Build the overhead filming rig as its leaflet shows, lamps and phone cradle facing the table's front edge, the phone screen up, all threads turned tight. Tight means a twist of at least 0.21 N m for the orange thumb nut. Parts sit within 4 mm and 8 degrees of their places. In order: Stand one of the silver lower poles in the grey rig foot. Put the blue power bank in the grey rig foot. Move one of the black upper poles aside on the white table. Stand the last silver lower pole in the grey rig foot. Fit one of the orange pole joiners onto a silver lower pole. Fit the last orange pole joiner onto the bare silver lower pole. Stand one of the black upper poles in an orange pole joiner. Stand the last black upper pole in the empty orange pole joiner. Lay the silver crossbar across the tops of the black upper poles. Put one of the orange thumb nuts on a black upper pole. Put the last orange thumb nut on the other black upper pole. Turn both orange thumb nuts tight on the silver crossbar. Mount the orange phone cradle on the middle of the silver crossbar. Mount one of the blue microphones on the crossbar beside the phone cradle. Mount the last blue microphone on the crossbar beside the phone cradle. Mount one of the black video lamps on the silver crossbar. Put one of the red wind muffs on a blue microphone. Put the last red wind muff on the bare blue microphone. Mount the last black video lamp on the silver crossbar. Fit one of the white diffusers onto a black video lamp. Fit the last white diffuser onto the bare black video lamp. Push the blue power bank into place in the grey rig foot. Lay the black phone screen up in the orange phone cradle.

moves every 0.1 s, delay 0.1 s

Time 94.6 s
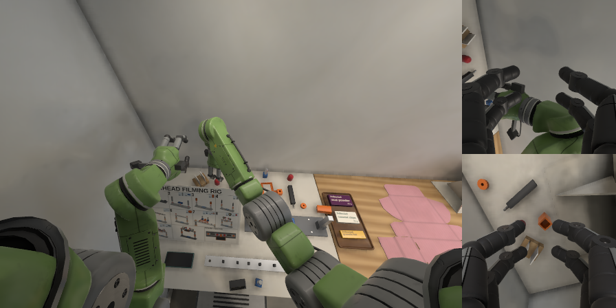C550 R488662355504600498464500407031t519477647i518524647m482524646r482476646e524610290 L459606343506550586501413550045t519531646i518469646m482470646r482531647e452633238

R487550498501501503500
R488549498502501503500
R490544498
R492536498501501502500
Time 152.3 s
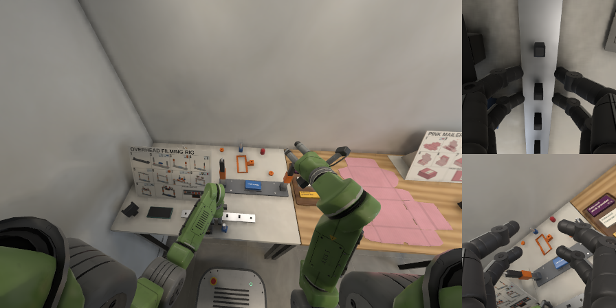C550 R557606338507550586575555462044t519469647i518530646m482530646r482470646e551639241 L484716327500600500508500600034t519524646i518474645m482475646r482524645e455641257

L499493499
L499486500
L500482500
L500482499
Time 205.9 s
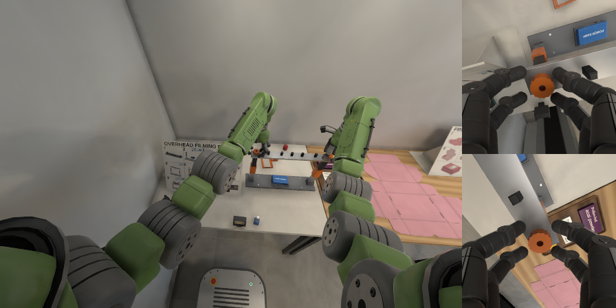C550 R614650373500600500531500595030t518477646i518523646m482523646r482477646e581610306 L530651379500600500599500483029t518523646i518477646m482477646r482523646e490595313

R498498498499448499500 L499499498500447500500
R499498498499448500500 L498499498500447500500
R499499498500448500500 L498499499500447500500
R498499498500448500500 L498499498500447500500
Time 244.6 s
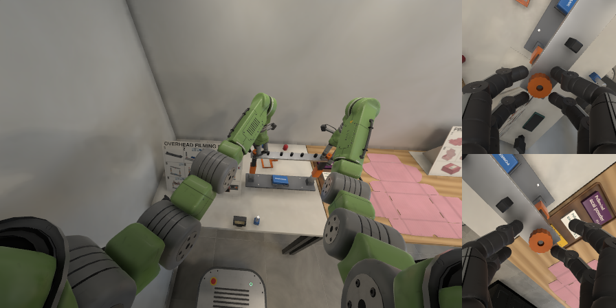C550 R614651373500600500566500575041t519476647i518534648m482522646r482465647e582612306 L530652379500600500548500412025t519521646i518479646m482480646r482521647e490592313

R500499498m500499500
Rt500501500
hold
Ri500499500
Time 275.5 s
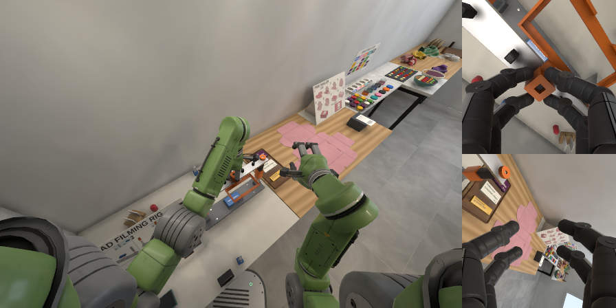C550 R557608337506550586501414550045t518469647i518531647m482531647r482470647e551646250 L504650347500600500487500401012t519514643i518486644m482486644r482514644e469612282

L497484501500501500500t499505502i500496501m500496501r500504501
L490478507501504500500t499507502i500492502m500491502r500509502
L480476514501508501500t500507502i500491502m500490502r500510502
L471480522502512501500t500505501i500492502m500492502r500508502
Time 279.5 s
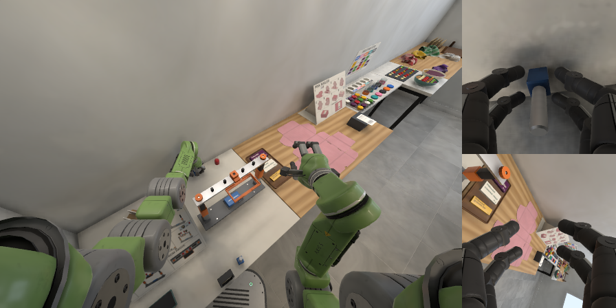C550 R557607337506550586501414550045t518469647i518531647m482531647r482470647e551645251 L447712392493598516408500460034t518526647i518475647m482475646r482525646e452621311

Lt500495500i500505500
Lt500495500i500505500m500505500r500496500
Lt500495500i500505500m500505500r500496500
Lt500495500i500505500m500505500r500496500
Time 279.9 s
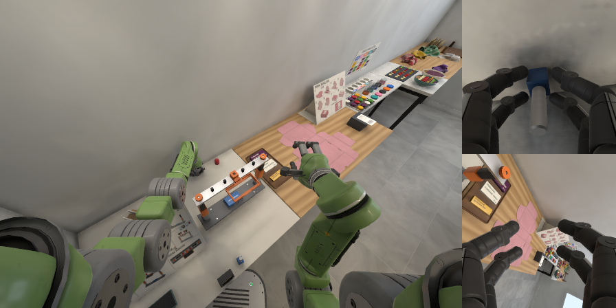C550 R557607337506550586501414550045t518469647i518531647m482531647r482470647e551645251 L447712392493598516408500460024t518520647i518480647m482479646r482521646e452621311

Lt500495500i500505500m500505500r500496500
Lt500495500i500505500m500505500r500496500
Lt500495500i500505500m500505500r500496500
Lt500495500i500506500m500505500r500496500
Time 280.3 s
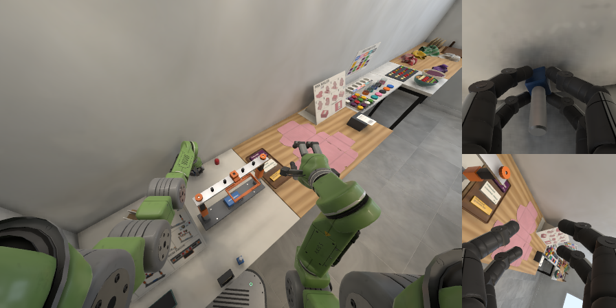C550 R557607337506550586501414550045t518469647i518531647m482531647r482470647e551645251 L447712392493598516408500460011t518513647i518486647m482485647r482516646e452621311

Lt500499500i500506500m500501500r500496500
Lt500501500i500506500m500499500r500496501
Li500506500r500496501
Lr500495500
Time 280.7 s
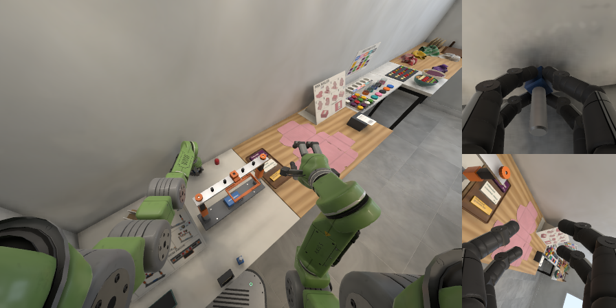C550 R557607337506550586501414550045t518469647i518531647m482531647r482470647e551645251 L447712392493598516408500460004t519512647i518492647m482487647r482512647e452621311

Li500501500r500494500
Lt500490496i500514493m500514495r500486494
Lt500480491i500527484m500528486r500474485
Lt500479489i500528482m500529484r500473483
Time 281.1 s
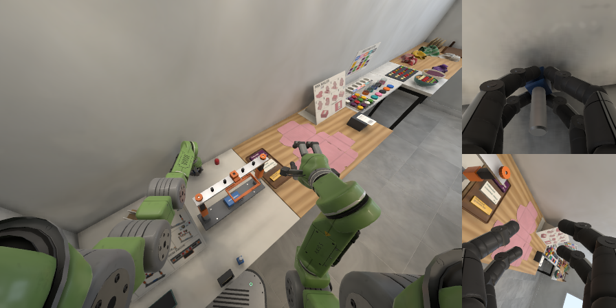C550 R557607337506550586501414550045t518469647i518531647m482531647r482470647e551645251 L447712392493598516408500460001t519512647i518494647m482487647r482508647e452621311

L500498499t500483491i500526484m500524487r500477486
L500492499m500523488r500478487
L500485499t499484492
L501481498
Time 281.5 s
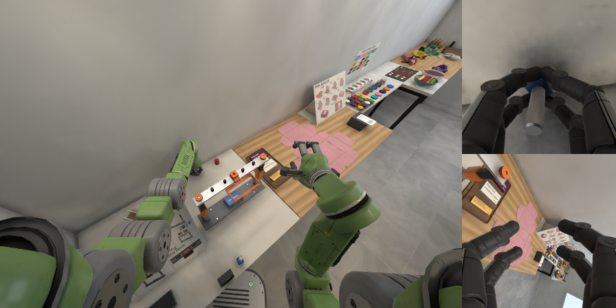C550 R557607337506550586501414550045t518469647i518531647m482531647r482470647e551645251 L447711392493598516408500460000t519509646i518496646m482490645r482506645e452621310

L501482498
L500489499
L500496499
hold
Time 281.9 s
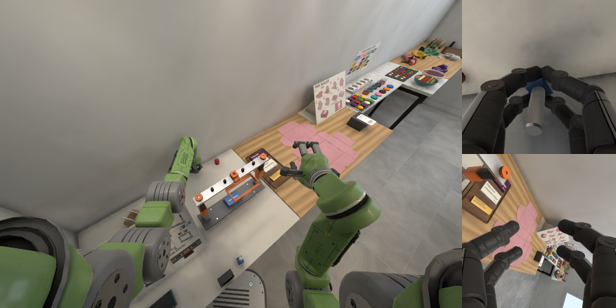C550 R557607337506550586501413550045t518469647i518531647m482531647r482470647e551645251 L447705392493598516408500460000t519509646i518496646m482490645r482506645e452621308

hold
L508490496500504500500r500479488
L518479493499508500500
L528469489499511500500t499483491i500528482m500524487r500477487
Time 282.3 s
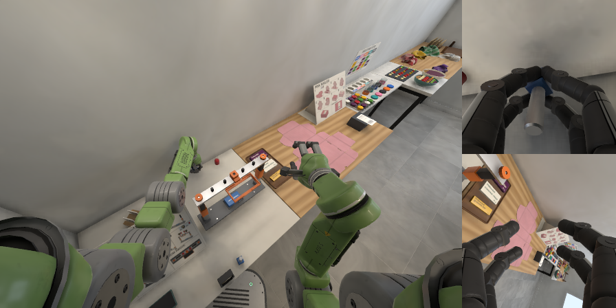C550 R557607337506550586501414550045t518469647i518531647m482531647r482470647e552645251 L450702391494599516407500464000t519509646i518496646m482490645r482506645e453621305

Re500501501 L533463487499513499500t499480489i500531479m500528484r500474484e511492488
L536460486498515499500t499478488i500534476m500531482r500471482
L537460487498515499500t499477486i500535474m500532480r500470480
L537460487498515499500
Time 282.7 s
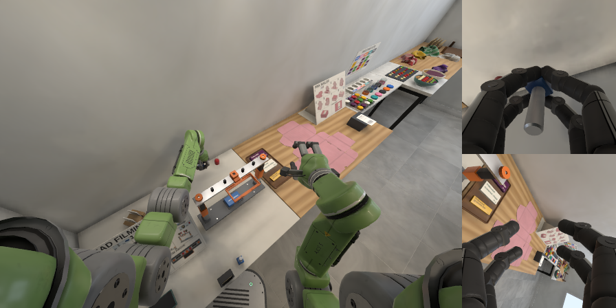C550 R557607337506550586501413550045t518469647i518531647m482531647r482470647e551646252 L462689387497599516402500480000t519509646i518496646m482491645r482506645e457619301

L536460487497515499500
L536460487497515499500
L537459487498516499500
L537460486498516499500
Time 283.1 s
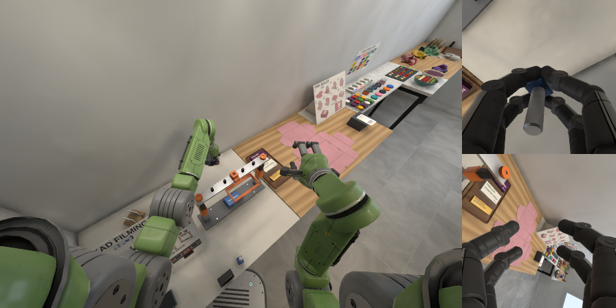C550 R557607337506550586501414550045t518469647i518531647m482531647r482470647e551646251 L478672382501599513400501502000t519508645i518496646m482491645r482506645e462613298

L537459486498515499500
Re500501501 L537459487498515499500e514474503
L537460488498515499500i501534475m501531481r501470481
L536460487497515499500t498480489i501532478m501528484r501474484
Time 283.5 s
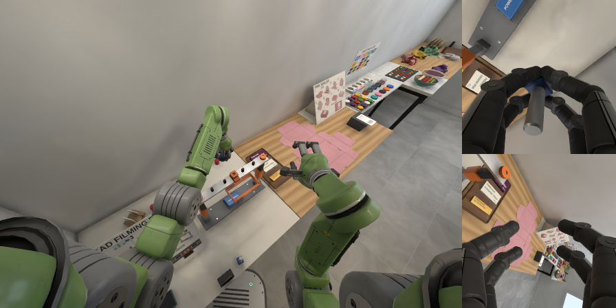C550 R557607337506550586501413550045t518469647i518531647m482531647r482470647e551646252 L496652376506599510404503528000t519508645i518496646m482491645r482506645e469602298

L535460487498515499500t498484492i501526483m501522488r501480489
L531465489498513499500t498483491i501528481m501524487r501478488
L525472490498510499500t499483491i501528481m501524487r501478488e512486506
L517481493499507499500i501528481m501524487r501478488e508492504
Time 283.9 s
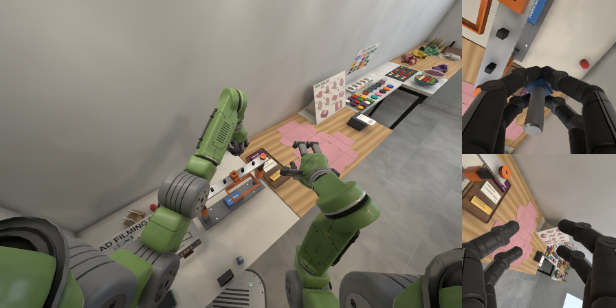C550 R557607337506550586501413550045t518469647i518531647m482531647r482470647e551646252 L510636371508600505412505547000t519509646i518496646m482491645r482506645e475593299

L509488495500504499500i501528481m501524487r501478488
L503494497
hold
hold
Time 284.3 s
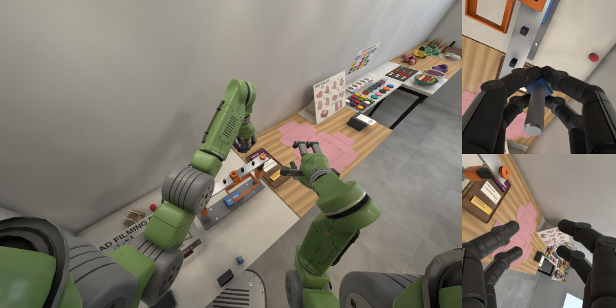C550 R557607337506550586501414550045t518469647i518531647m482531647r482470647e551646252 L514632369509599505414506551000t519509646i518496646m482491645r482506645e476591299

hold
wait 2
Li501528481m501524487r501478488 B500498502
Li501528481m501524487r501478488 B499493508
L500499499i501528481m501524487r501478489 B497484516
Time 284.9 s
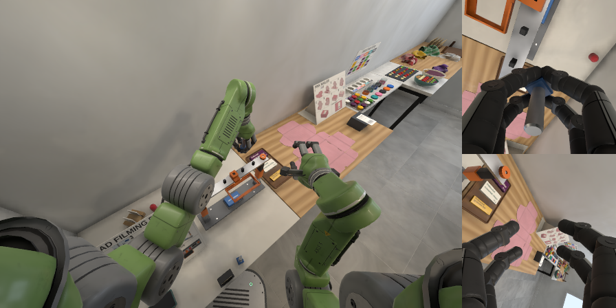C550 R557607337506550586501414550045t518469647i518531647m482531647r482470647e551646252 L514632369509599505414506551000t519509646i518496646m482491645r482506645e476591299

Li501528481m501524487r501479489 B496476525
Li501528481m501524487r501478488 B495468533
Li501528481m501524487r501478488 B494461541
Li501528481m501524487r501478488 B493454547
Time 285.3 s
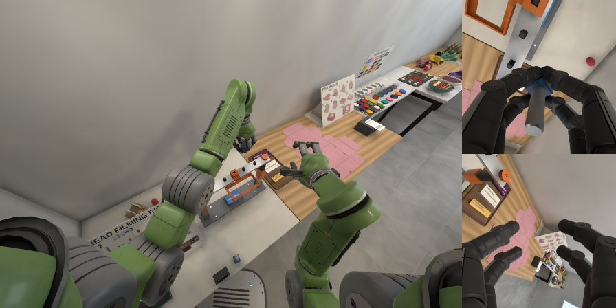C550 R557607337506550586501414550045t518469647i518531647m482531647r482470647e553646251 L515632369510599505414506551000t519509646i518496646m482491645r482506646e478591299

Li501528481m501524487r501478488 B493449553
Li501528481m501524487r501478488 B493445557
Li501528481m501524487r501478488 B492443560
Li501528481m501524487r501478488 B492440563
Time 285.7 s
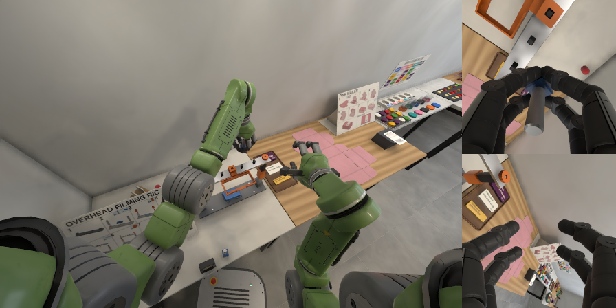C550 R557607337506550586501413550045t518469647i518531647m482531647r482470647e554646253 L514632370509599505414506551000t519509646i518496646m482491645r482506646e478591299

Li501529481m501524487r502478488 B492439564
Li501529481m502524488r502478489 B492439563
Li501529481m502524488r502478489 B492441562
Li501529481m502524487r502478489 B493443559
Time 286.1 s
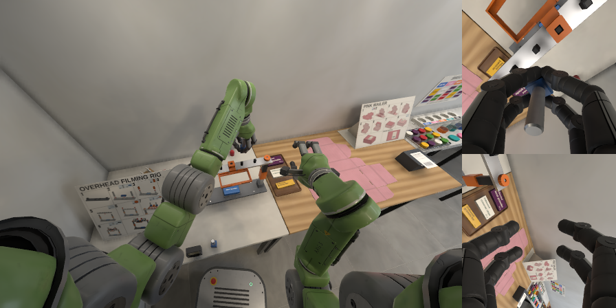C550 R557607337506550586501413550045t518469647i518531647m482531647r482470647e554646253 L514632370509599505414506551000t519509646i518496646m482491646r482506646e477591299

Li502529481m502524487r502478489 B493447555
Lt498482490i502529480m502525486r502478487 B493452551
Li502530479m502525486r502477487 B494458545
Lt498481490i502530479m502526485r502476487 B495464537
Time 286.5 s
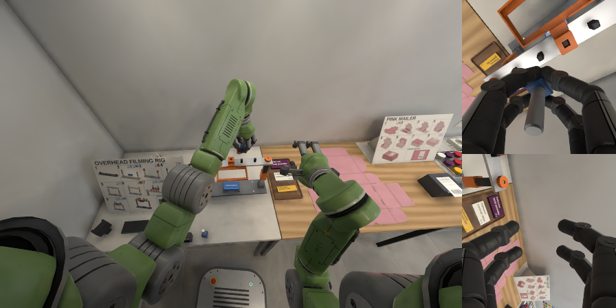C550 R556607338506550586501414550045t518469647i518531647m482531647r482470647e552646253 L514632370509599505414505551000t519509646i518496646m482491646r482506646e476591299

Li502530479m502526485r502477487 B496471530
Li502530479m502526485r502477487 B496479522
Li502530479m502526485r502477487 B497488513
Li502530478m502526485r502477487 B499495505
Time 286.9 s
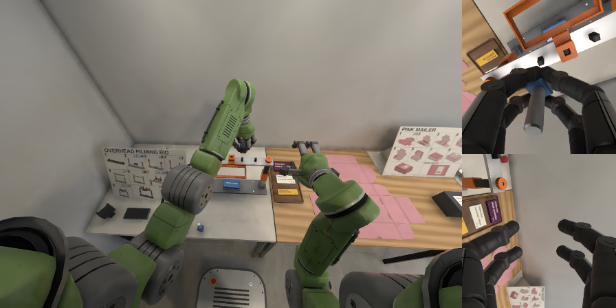C550 R556607337506550586501414550045t518469647i518531647m482531647r482470647e550646252 L514632370509599505414506551000t519509646i518496646m482491646r482506645e475591300

Li502530479m502526485r502477488
Li502530479m502526485r502477488
Li502530479m502526485r502477488
L501499498500501500500i502530479m502526485r502477488
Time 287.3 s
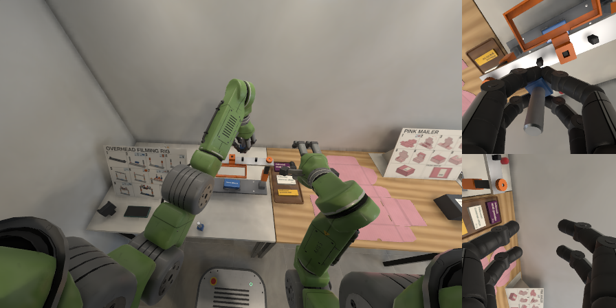C550 R557607337506550586501414550045t518469647i518531647m482531647r482470647e552646252 L514632370510599505414506551000t519509646i518496646m482491646r482506646e477591300

Li502530479m502526485r502477488
Li502530479m502526485r502477488
Li502530479m502526485r502477488
Li502530479m502526485r502477488
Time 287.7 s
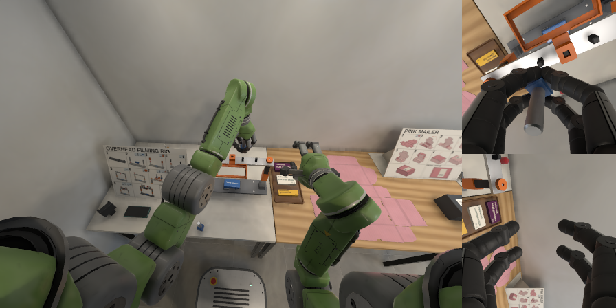C550 R557607337506550586501413550045t518469647i518531647m482531647r482470647e551646252 L514632369509599504415506552000t519509646i518496646m482491646r482506646e476591300

Li502530479m502526485r502477488
L499500499i502530479m502526485r502477488
L499505498500502499500i502530479m502526485r502477488
L499510498500505499500i502530479m502526485r502477488
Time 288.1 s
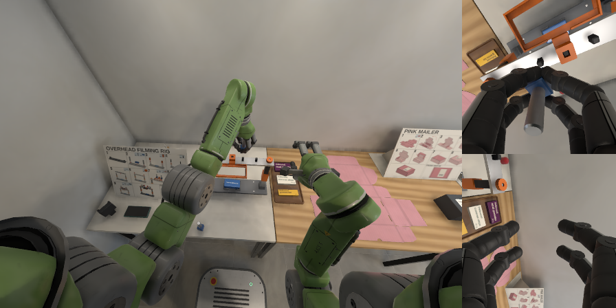C550 R557607337506550586501414550045t518469647i518531647m482531647r482470647e551646252 L514632369509599504415506552000t519509646i518496646m482491646r482506646e476591300

L499513498500506499500i502530479m502526485r502477488
L499512498500505499500i502530479m502526485r502477488
L499509498500504499500i502530479m502526485r502477488
L498505499i502530479m502526485r502477488
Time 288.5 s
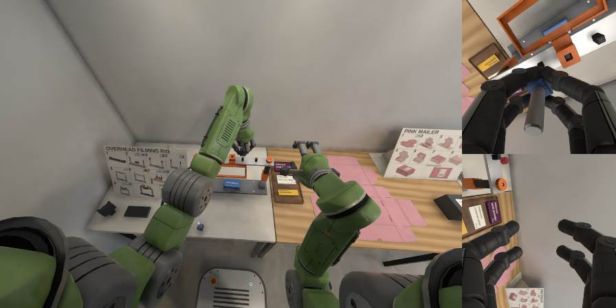C550 R557607337506550586501414550045t518469647i518531647m482531647r482470647e551646252 L514638369511599503419507558000t519509646i518496646m482491646r482506646e475595299

L498502499500501500500i502530479m502526485r502477488
Li502530479m502526485r502477488
Li502530479m502526485r502477488
Li502530479m502526485r502477488
L500500498i502530479m502526485r502477488
L501505498i502530479m502526485r502477488
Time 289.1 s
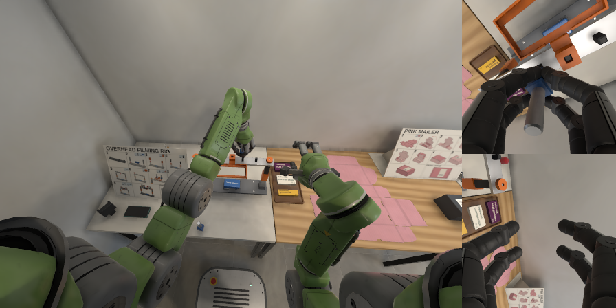C550 R557607337506550586501414550045t518469647i518531647m482531647r482470647e551646252 L514639369512599503420507560000t519509646i518496646m482491646r482506646e475595299

L502509498500501499500i502530479m502526485r502477488
L501509498i502530479m502526485r502478488
L500507499500500500500i502531479m502526485r502478488
L499507499i502531479m502526485r502478488
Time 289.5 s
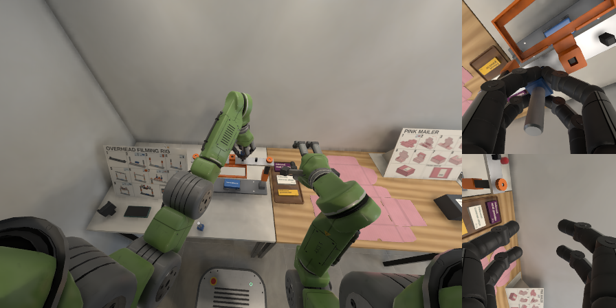C550 R557607337506550586501414550045t518469647i518531647m482531647r482470647e551646252 L515643369512599503421508560000t519509646i518496646m482491646r482506646e475598299

L499506499i502530479m502526485r502478488
L499503499i502530478m502526485r502478488
Li502530478m502526485r502478488
Li502531478m502526484r502478488
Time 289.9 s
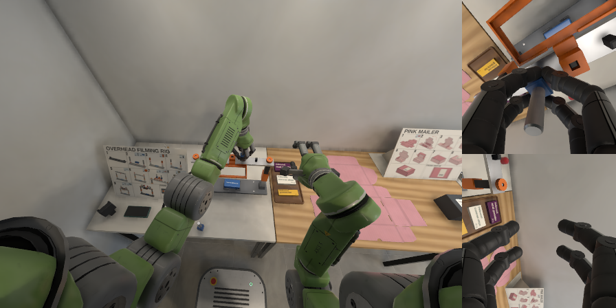C550 R557607337506550586501414550045t518469647i518531647m482531647r482470647e551646252 L515645369512599502421508560000t519509646i518496646m482491646r482506646e475599299

Li502530478m502526484r502478488
L500500499i502530478m502526485r502478488
L499504499i502530478m502526485r502478488
L499508499500501500500i502530479m502526485r502478488
